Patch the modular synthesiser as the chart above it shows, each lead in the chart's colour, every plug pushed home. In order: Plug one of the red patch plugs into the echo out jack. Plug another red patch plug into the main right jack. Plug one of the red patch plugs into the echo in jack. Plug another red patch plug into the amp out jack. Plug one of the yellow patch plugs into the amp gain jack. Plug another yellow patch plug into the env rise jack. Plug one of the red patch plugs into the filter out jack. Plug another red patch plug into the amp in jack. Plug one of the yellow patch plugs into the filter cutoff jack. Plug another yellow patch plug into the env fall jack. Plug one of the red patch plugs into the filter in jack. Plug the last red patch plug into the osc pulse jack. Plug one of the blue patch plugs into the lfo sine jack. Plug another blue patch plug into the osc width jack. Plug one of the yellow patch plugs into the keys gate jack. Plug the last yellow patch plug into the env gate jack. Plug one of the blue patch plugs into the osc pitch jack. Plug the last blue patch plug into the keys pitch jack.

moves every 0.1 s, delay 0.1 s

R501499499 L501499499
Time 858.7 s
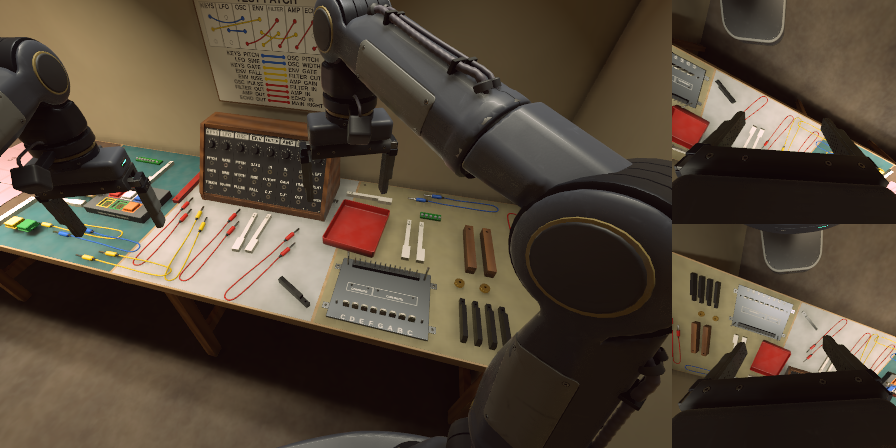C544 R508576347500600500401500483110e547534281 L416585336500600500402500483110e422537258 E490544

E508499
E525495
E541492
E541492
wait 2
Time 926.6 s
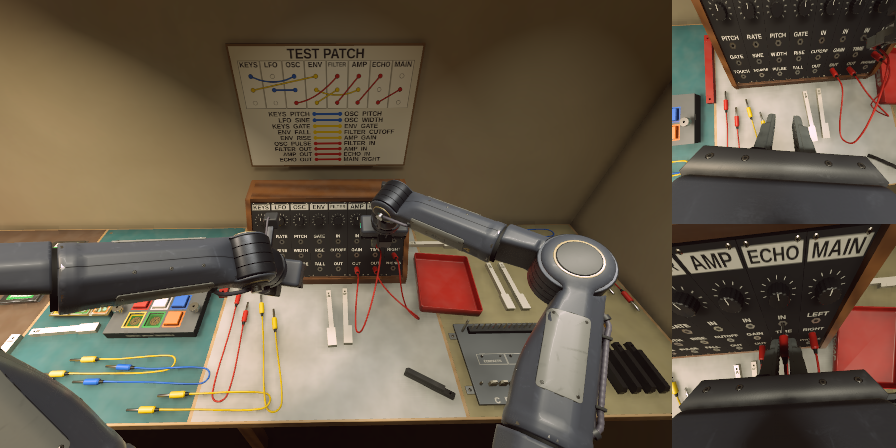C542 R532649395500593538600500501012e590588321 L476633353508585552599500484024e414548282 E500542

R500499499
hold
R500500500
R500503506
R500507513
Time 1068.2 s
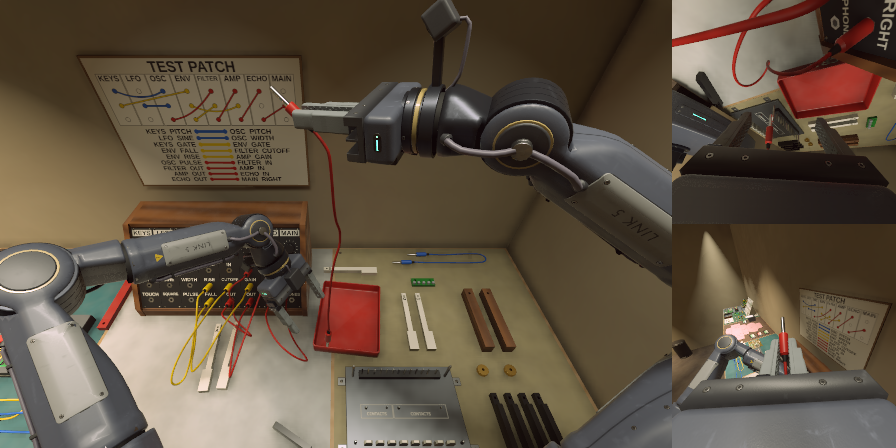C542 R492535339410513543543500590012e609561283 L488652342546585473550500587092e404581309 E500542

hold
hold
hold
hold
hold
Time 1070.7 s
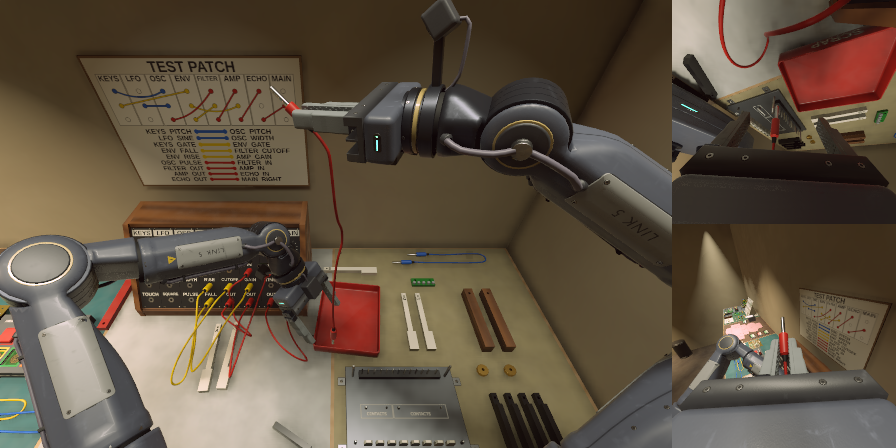C542 R492535339410513543543500590012e608561283 L499652336546585473550500586102e408579311 E500542

L513499491500500499473
L505499496
L503500498500500500473
L503500498
L503499497500500500490
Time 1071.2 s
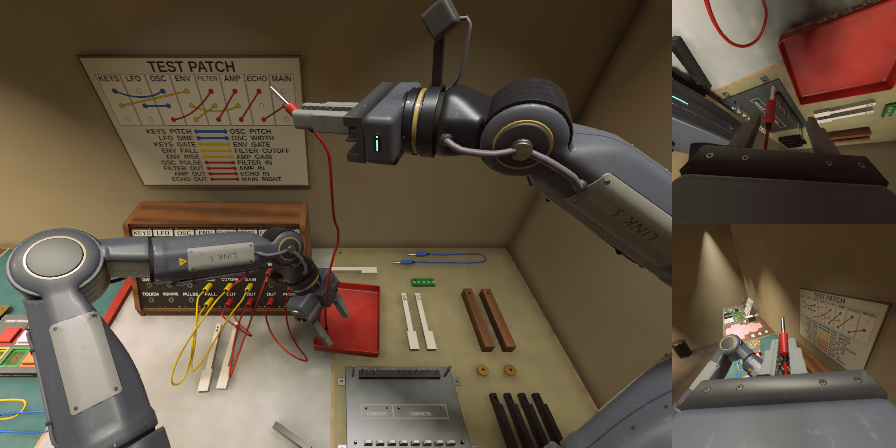C542 R492535339410513543543500590012e609561283 L504652333546585474550500586066e412578313 E500542

L502499497
L502499498500500500489
L502499498
L502499498500500500488
L502500497
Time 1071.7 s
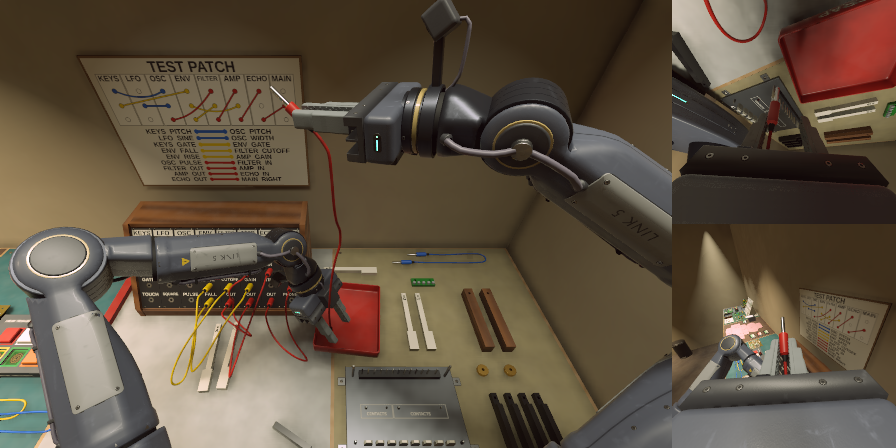C542 R492535339410513543543500590012e608561283 L506652332546585473550500586038e412578314 E500542

L503500497500500500493
L503499497
L503499497500500500495
L504499496
L505500496500500500494
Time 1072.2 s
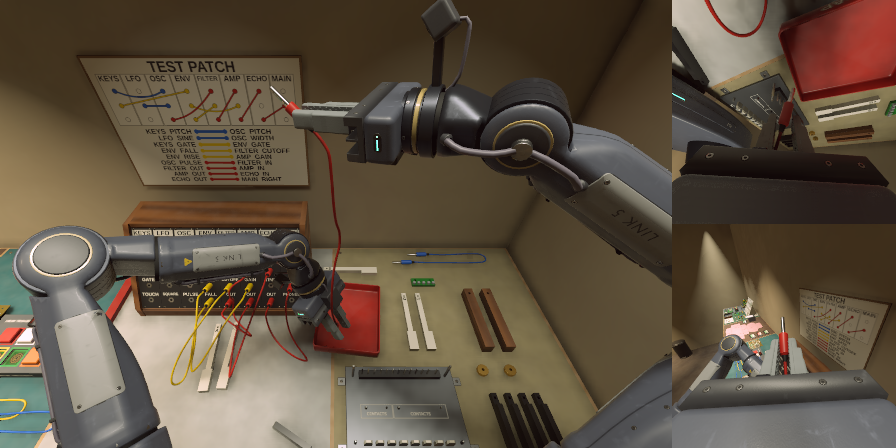C542 R492535339410513543543500590012e608561283 L507652331546585473550500587021e413578314 E500542

L505500496
L505499496
L503499497
hold
hold
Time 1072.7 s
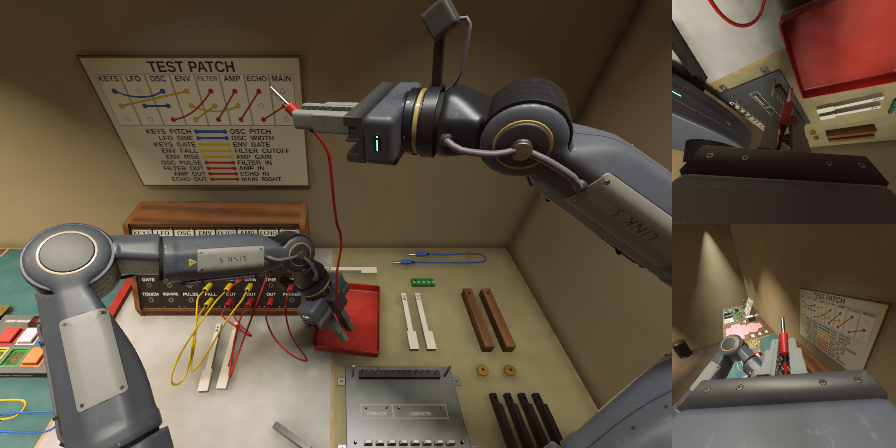C542 R492535339410513543543500590012e608561283 L509652330546585473550500587015e415577315 E500542

hold
L500499499500500500540
L500499499500500500540
L500500499501500500540
L500500499501500500540
L500499499500500500534
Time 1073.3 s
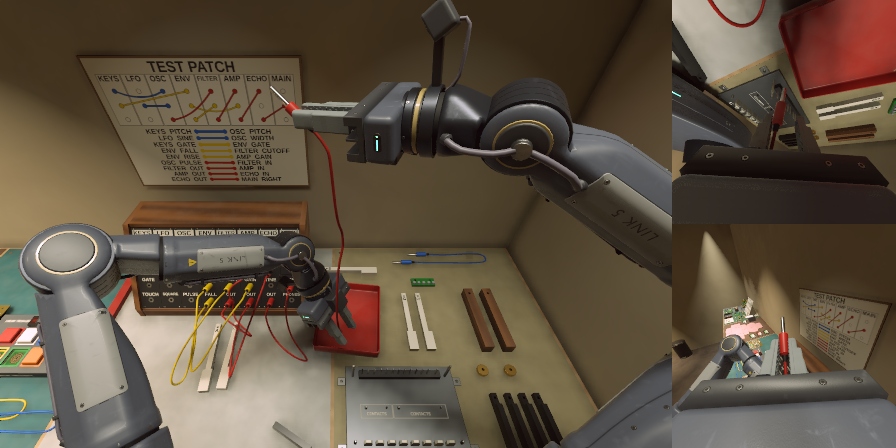C542 R492535339410513543543500590012e608561283 L509652330546585474550500587039e415577315 E500542

hold
hold
hold
L499500501
L498500507
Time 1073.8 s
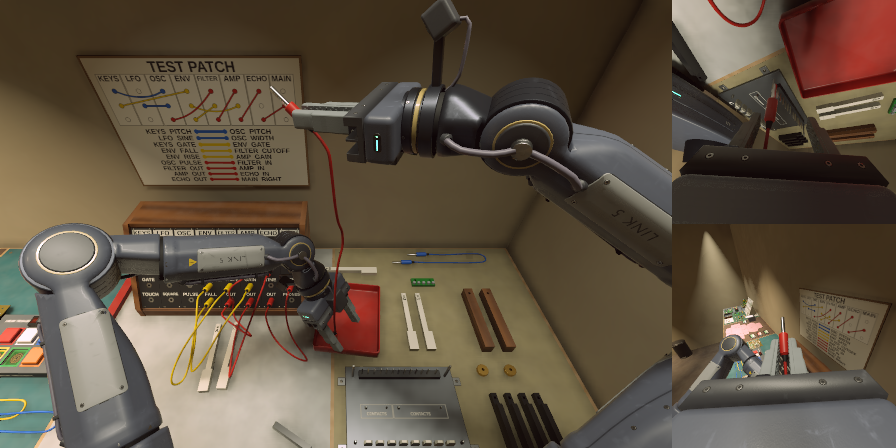C542 R492535339410513543543500590012e608561283 L510652330546585473550500586066e415577315 E500542

L497500512
L494499512
L492499509
L491499507
L490500504500500500496
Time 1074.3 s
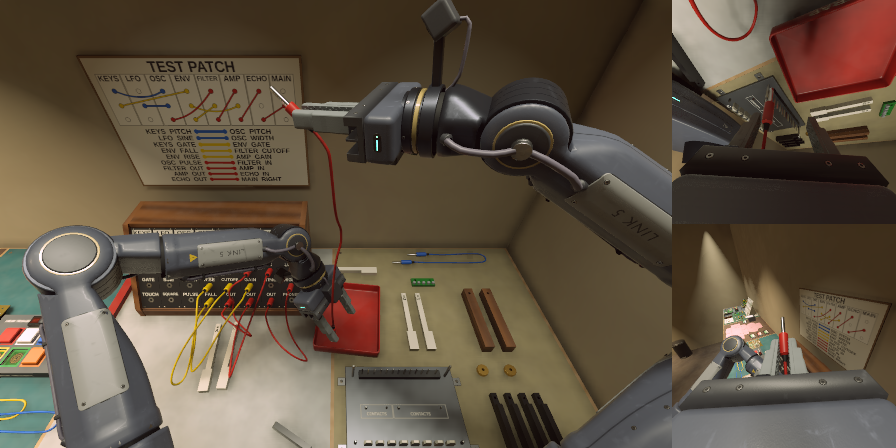C542 R492535339410513543543500590012e608561283 L507652335546585473550500587066e414579315 E500542

L489500503
L490499500500500500485
L493499495
L496500491500500500484
L501500491
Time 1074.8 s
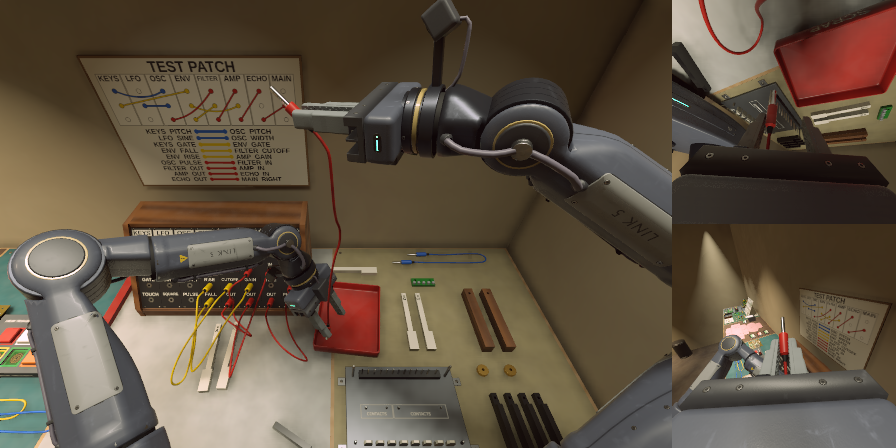C542 R492535339410513543543500590012e609561283 L502652335546585473550500586044e411579313 E500542

L505499492501500500491
L507499493
L508499494500500500493
L509499494
L510499494500500500493
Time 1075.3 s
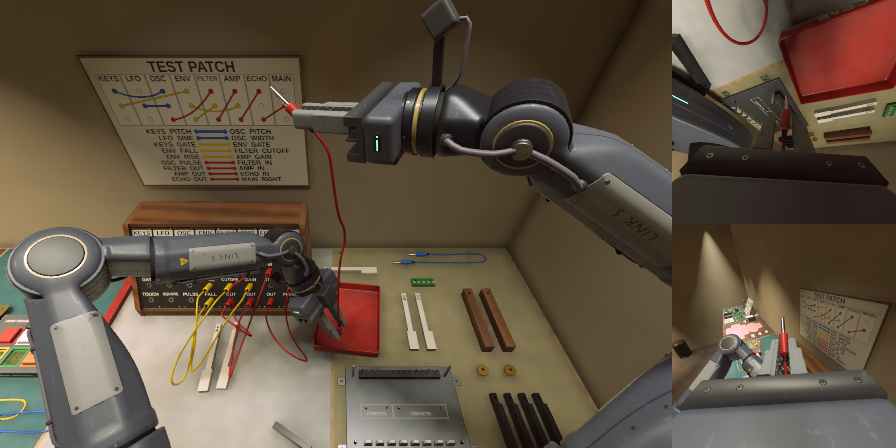C542 R492535339410513543543500590012e608561283 L505652332546585474550500587023e412578313 E500542

L509500493
L508500494
hold
hold
hold
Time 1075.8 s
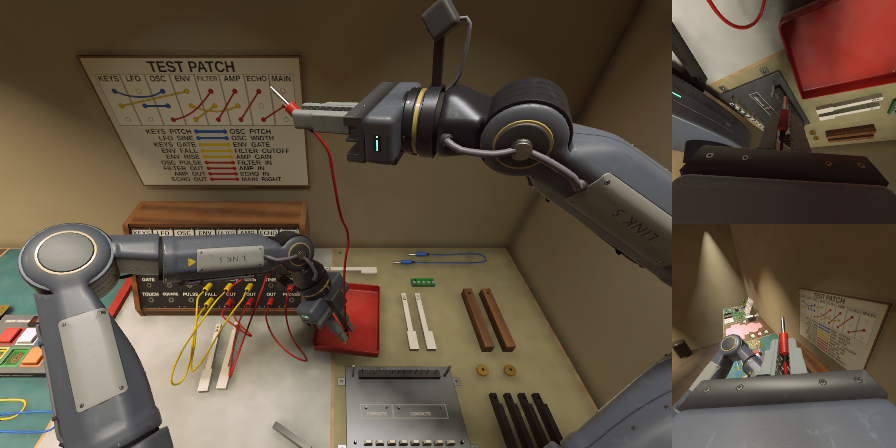C542 R492535339410513543543500590012e608561283 L509652330546585474550500586016e415577314 E500542

L500499499
hold
hold
L500499499500500500484
hold
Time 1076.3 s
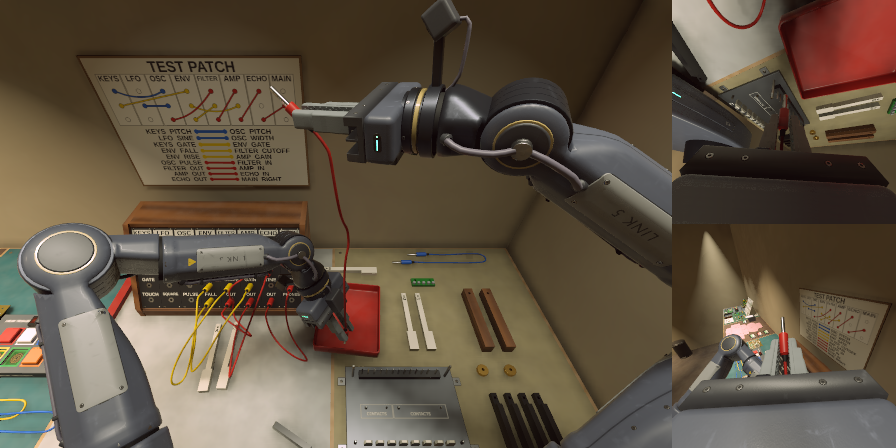C542 R492535339410513543543500590012e608561283 L509652330546585474550500587016e415577314 E500542

hold
hold
hold
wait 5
R509511501499503497500 L493494499502504503500
R518523504497507493500 L487487499505509506500
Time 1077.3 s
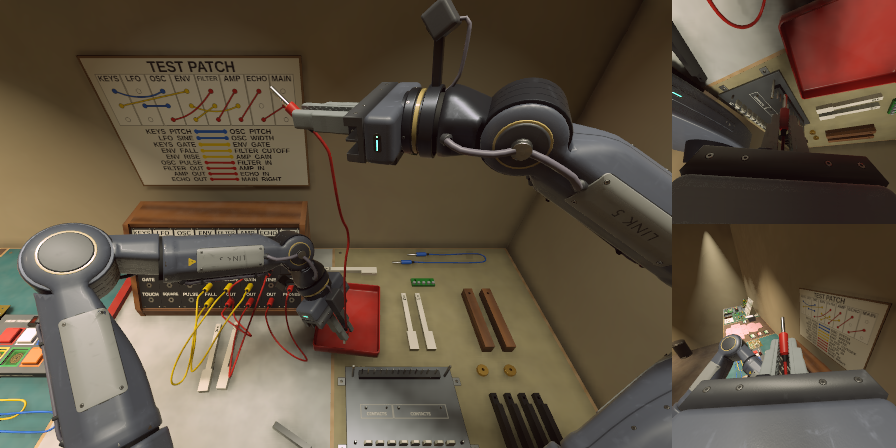C542 R492535339410513543543500590012e608561283 L509652330546585474550500587012e415577314 E500542

R525530505494510490500 L482481499507514507500e500489493
R525530504492510488500 L478479500507516505500
R522529505491508487500 L475478502505518502500
R520527505490507486500e496491487 L474478502504519499500
R518524504489507486500e491487488 L476481502503520499500
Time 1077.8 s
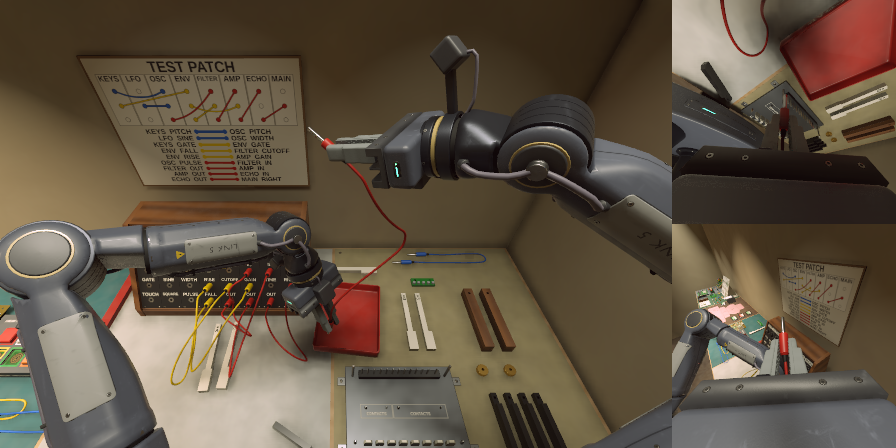C542 R504549342421533553556501583012e612560274 L499643331532591473569496572012e413572310 E500542

R517523502489508486500e489485488 L477482503503520500500
R516521501490508487500e487485489 L479484504504520502500
R516521502490509488500 L481487504506518503500
R516521502490511489500 L482488504508517504500
R515521501490513490500 L482489504510516506500
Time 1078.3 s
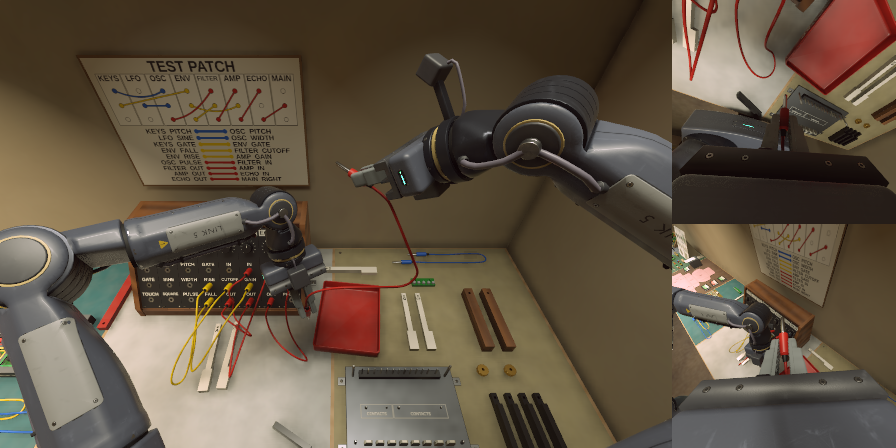C542 R513562344440560553567501574012e606552267 L488634333521593471590493543012e410571307 E500542

R516522501491514491500 L483489504512514506500
R516523501493515493500 L484490504513513506500
R517525501494517494500 L484491505515511505500
R518527500495517496500 L484491505517509505500
R520531500496517497500 L484492505519507504500
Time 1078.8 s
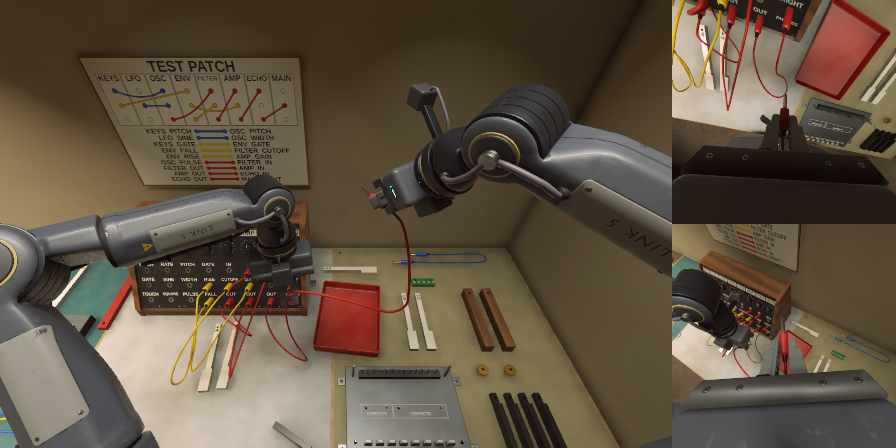C542 R521574345464575556584500554012e598545260 L479629336505599488598497518012e410564301 E500542

R523535501498515498500e499498489 L485492505519506504500e490485472
R526540500501511500500e512506493 L484492506519506503500
R528544500502507501500e522514496 L484492507519506502500
R527545499501504501500e522515497 L484493507519506502500
R526545499499503500500e515511496 L483493507519506501500
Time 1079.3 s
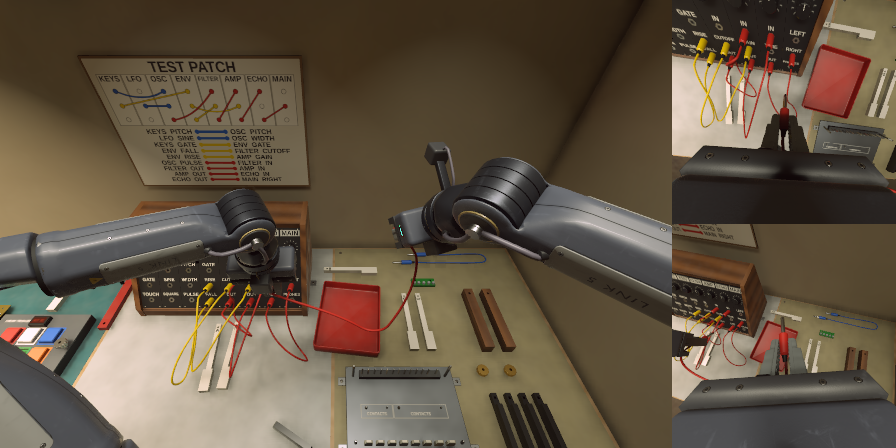C542 R534594346479577560594500533012e602547256 L471625339500597522600499505012e405556286 E500542

R525545498496505499500e501500496 L480492508517509500500
R524544497492509498500 L478492509515512499500
R520537497491510498500 L479493510512512499500
R515528498492509498500 L483495508509510499500
R510516498 L491497504505506499500
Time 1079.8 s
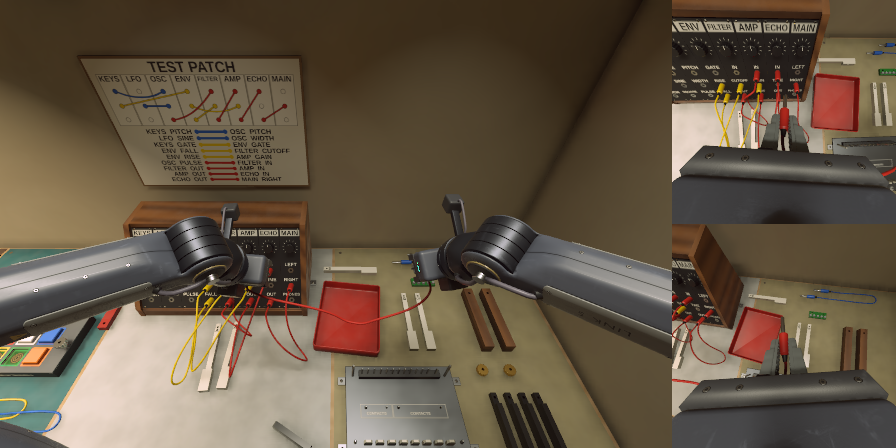C542 R546617346487582555598501522012e601546255 L461622344506587549599500488012e399553267 E500542

R504505498
L500499499501500500500
R500499499
hold
hold
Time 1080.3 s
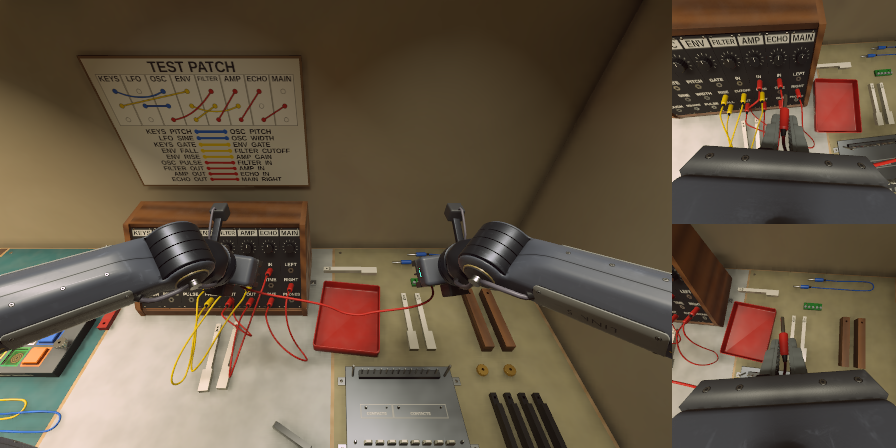C542 R549621346490585553598500518012e598544256 L458621346509585553598500482012e396555263 E500542

B500501500
B495508500
B487519500
B477532499
B470542499
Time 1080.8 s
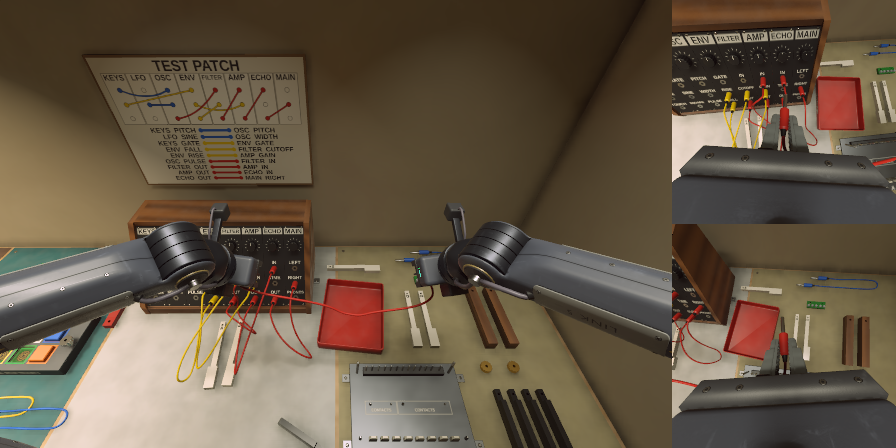C542 R548621345490585552598501518012e599544256 L458621345509585552598500483012e396555263 E500542

B468546499
B470543499
B475536499
B482525500
B492512500
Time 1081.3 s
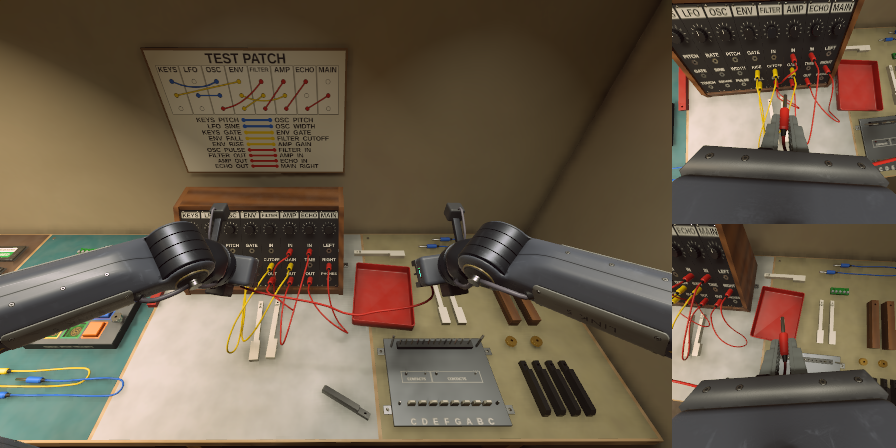C542 R549621346491584553598500517012e600544257 L459621346510585553598500482012e398555265 E500542

hold
hold
hold
hold
hold
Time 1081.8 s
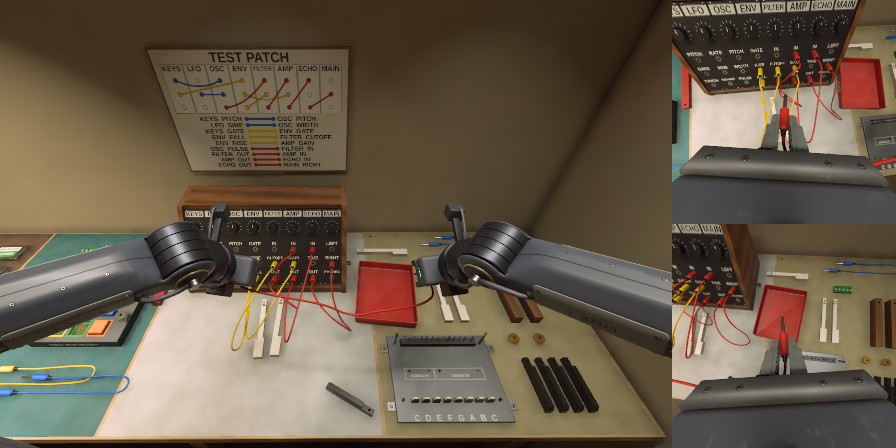C542 R549621346490585552598501518012e598544256 L458621345509585552598500483012e396555263 E500542

hold
hold
R485500499e495498509 L491505511499498500500
R469500499e496500524 L482511524498496500500
R458500501e502508540 L475516533498495500500
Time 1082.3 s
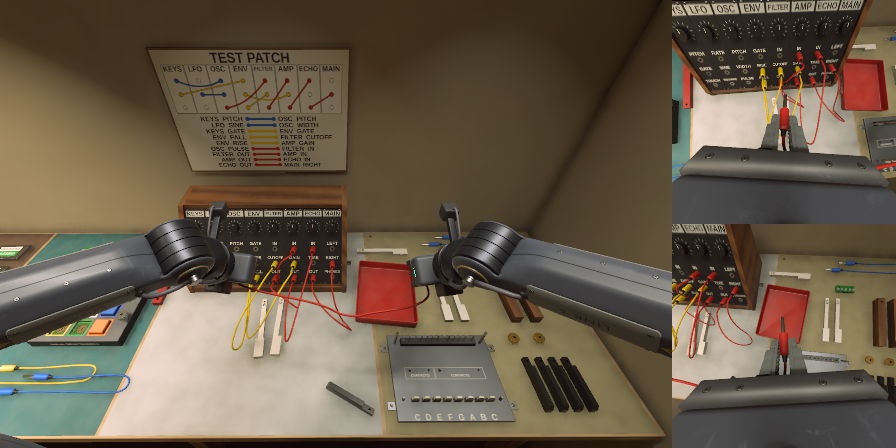C542 R544621346490584553598501517012e597544258 L456623349508585552599500484012e396555265 E500542

R453500501e502513551 L473517536498495501500
R450500500e493513554 L472517538498494501500
R448500500 L470518539498494501500
R446500500500499500500 L470523537497494500500
R445500500 L471528534497494500500
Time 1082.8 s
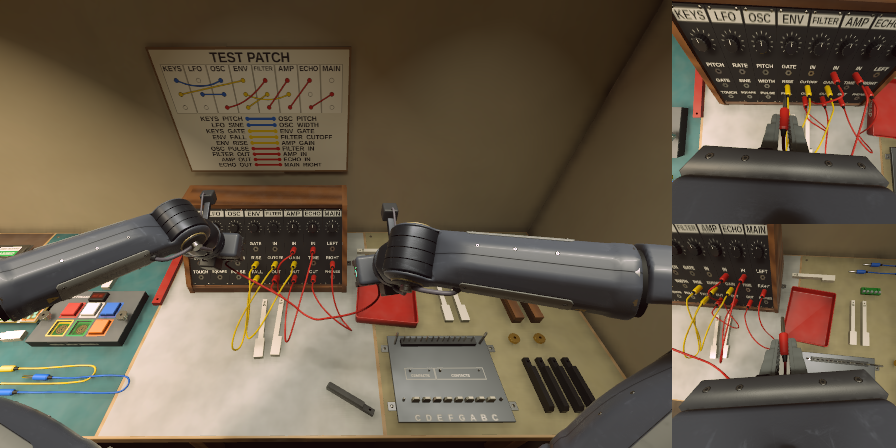C542 R520622346491585552599500517012e595549281 L441633368503588548600500494012e392564279 E500542

R446500499 L479536518499495500500e493524519
R448500499 L488543498500497501500e491520508
R454499499 L494548483
R464499499 L498548479
R479499499 L501541488
